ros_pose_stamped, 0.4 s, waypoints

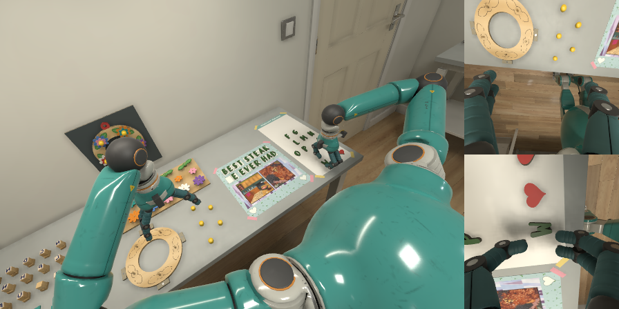R 364 -270 19, -1 0 -100, -99 13 1, 37, tips 0 -28 130, 12 26 131, -12 26 131. L 385 339 235, 0 -1 -100, 0 -100 1, 126, tips 0 75 145, 12 -74 147, -12 -74 147. Base. Camera 10 298 717, 66 -30 -69, -55 -82 -17
right_pose: {position: {x: 0.3639, y: -0.2697, z: 0.0194}, orientation: {x: 0.658, y: -0.753, z: -0.002, w: 0.002}}
right_gripper: {position: 0.0367}
right_thumb: {thumb_x: 0.0000, thumb_y: -0.0276, thumb_z: 0.1301}
right_index: {index_x: 0.0115, index_y: 0.0258, index_z: 0.1311}
right_middle: {middle_x: -0.0115, middle_y: 0.0264, middle_z: 0.1308}
left_pose: {position: {x: 0.3852, y: 0.3387, z: 0.2350}, orientation: {x: 1.000, y: 0.000, z: -0.001, w: 0.004}}
left_gripper: {position: 0.1261}
left_thumb: {thumb_x: 0.0000, thumb_y: 0.0751, thumb_z: 0.1454}
left_index: {index_x: 0.0115, index_y: -0.0740, index_z: 0.1466}
left_middle: {middle_x: -0.0115, middle_y: -0.0740, middle_z: 0.1466}
base: {forward: 0.0000, left: 0.0000, turn_left: 0.000}

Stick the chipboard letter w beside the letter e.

right_pose: {position: {x: 0.3636, y: -0.2714, z: 0.0011}, orientation: {x: 0.658, y: -0.753, z: -0.003, w: 0.006}}
right_thumb: {thumb_x: 0.0000, thumb_y: -0.0273, thumb_z: 0.1304}
right_index: {index_x: 0.0115, index_y: 0.0251, index_z: 0.1309}
right_middle: {middle_x: -0.0115, middle_y: 0.0265, middle_z: 0.1307}
left_pose: {position: {x: 0.3850, y: 0.3386, z: 0.2351}, orientation: {x: 1.000, y: 0.000, z: -0.001, w: 0.004}}
